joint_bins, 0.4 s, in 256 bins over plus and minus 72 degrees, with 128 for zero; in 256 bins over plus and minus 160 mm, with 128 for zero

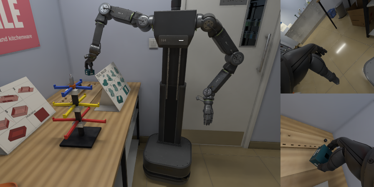R joints 19 112 -82 105 -124 49 -36, 140 -661 1025, 0 1 -100, -47 -88 -1, 52, tips 14 6 105, 18 70 105, 4 70 106, -8 34 55, -18 33 50. L joints -14 46 -67 82 -59 -39 123, 171 267 712, 0 0 -100, -100 0 0, 81, tips 13 10 103, 18 -89 104, 3 -90 105, -11 -90 102, -24 -88 86. Torso joints 913. Base. Camera 1314 106 1386, -88 -25 -39, -27 96 -2

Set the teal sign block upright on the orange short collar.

129 138 138 140 132 135 122 118 128 128 128 128 128 128 128 128 128 128 128 128 128 128 128 128 128 128 128 128 128 128 255 128 128 128 128 128 128 128 128 128 128 128 128 128 128 128 128 128 128 128
